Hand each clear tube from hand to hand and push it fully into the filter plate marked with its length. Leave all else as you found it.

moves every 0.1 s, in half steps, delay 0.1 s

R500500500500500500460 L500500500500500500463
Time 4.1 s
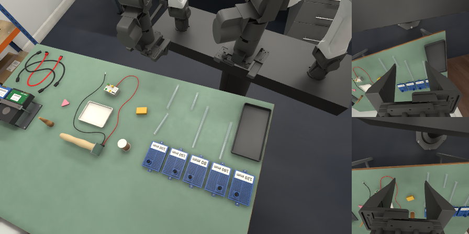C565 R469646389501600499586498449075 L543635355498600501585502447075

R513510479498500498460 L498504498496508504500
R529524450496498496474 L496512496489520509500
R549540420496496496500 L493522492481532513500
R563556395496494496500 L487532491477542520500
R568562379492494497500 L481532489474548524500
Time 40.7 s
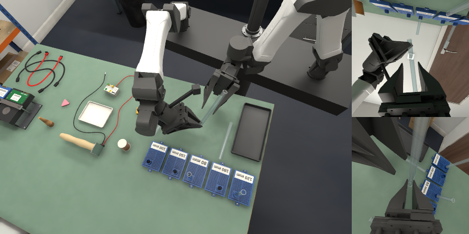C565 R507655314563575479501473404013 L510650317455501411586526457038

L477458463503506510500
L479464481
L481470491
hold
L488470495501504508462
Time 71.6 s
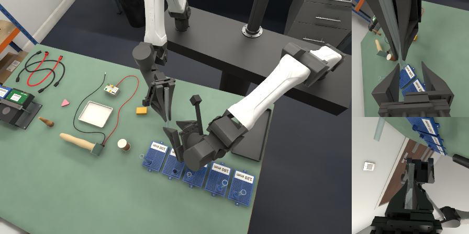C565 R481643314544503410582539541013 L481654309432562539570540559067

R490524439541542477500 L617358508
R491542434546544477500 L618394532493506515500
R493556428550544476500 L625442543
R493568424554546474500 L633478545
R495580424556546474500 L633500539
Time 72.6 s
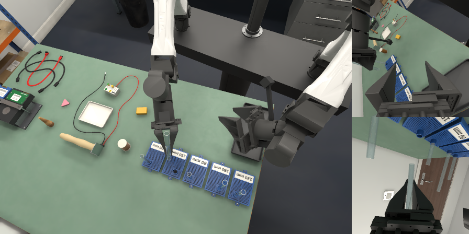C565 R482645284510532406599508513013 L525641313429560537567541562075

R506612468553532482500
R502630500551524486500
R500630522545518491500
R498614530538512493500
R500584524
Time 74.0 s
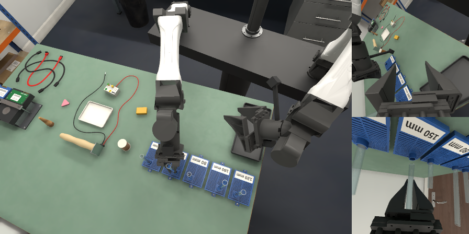C565 R483662276499557418600497497013 L529645316430560539569540561075

R504542496
R504546496504504498500
R504554498506502498500
R500576506510502499500
R499596514514500499500
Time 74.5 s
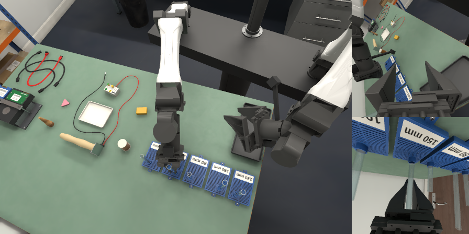C565 R483665276499558419600497496013 L529645316430560539569540561075

R499590516514500499500
R499586520
R500566528510500499500
R500546534504502502500
R501550546
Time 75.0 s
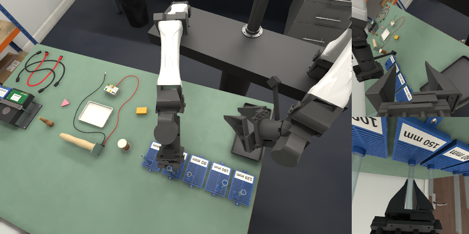C565 R482667275499557418600497496013 L529645316430560539569540561075

R502562556510502501500
R501596570524502500500
R502630584540500499500
R503666602554500498500
R504698620566500497500
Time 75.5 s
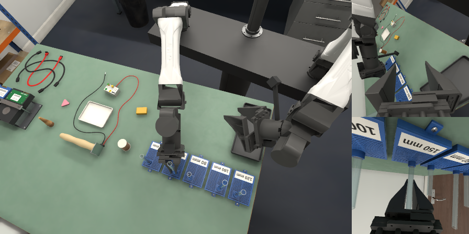C565 R483667276498549413600497497013 L529645316430560539569540561075

R508726640578500497500
R507756660588500496500
R509784682598500497500
R508806700606500497500
R508808704608502497500
R508796700604502497500
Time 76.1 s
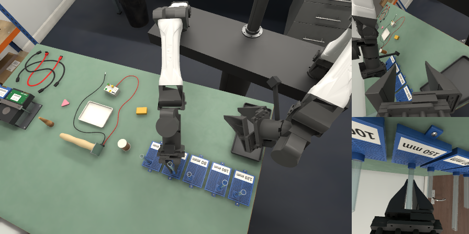C565 R483670277499551414600497497013 L529645316430560539569540561075

R506770678596502495500
R505738652584502496500
R503706628572500497500
R503674604560500498500
R504640584548500499500
R502606564538500499500
R501574546528500498500
R500540526516500499500
R501502510504500500500
R500464494494500500500
R501426480482500501500
R500398470474500502500
R502412474478500502500
R501440482484500501500
R501466490492500501500
R500488498498500500500
R500494498
hold
R502492498498500500500
hold
R502492498498500500525
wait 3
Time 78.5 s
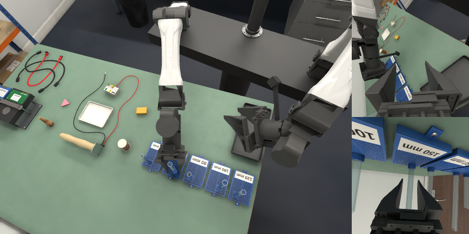C565 R483668276498549413600497497038 L529645316430560539569540560075

R500486502
R502462522494500500500
R503436548492500501537
R506420580
R506398590
R506392590
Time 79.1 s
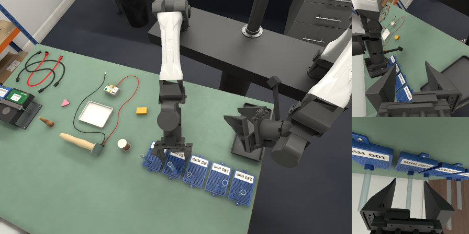C565 R483670286499554416600497496075 L529645316430560539569540560075

R506408590
R506436580
R504464564
R503474538
hold
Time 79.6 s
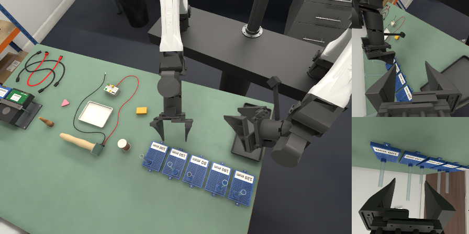C565 R484661303498550413600497497075 L529645316430560539569540560075

hold
hold
hold
hold
hold
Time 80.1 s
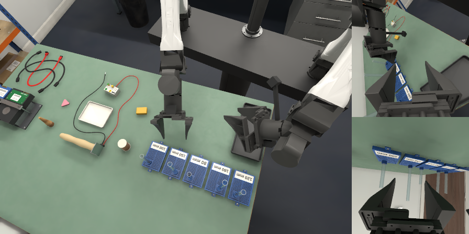C565 R484661304498549413600497497075 L529645316430560539569541560075

hold
hold
hold
hold
hold
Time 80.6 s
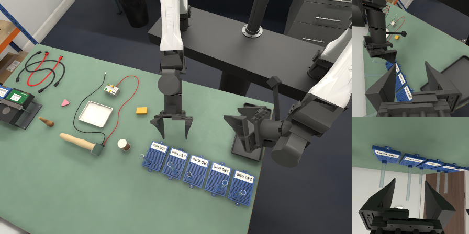C565 R484661304498549413600497497075 L529645316430560539569541560075

hold
hold
hold
hold
hold
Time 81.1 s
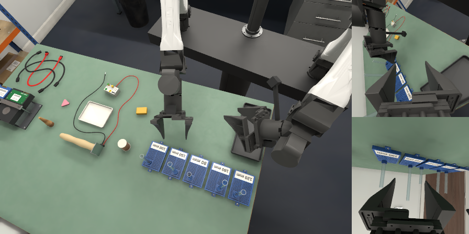C565 R484661304498549413600497497075 L529645316430560539569541560075

done
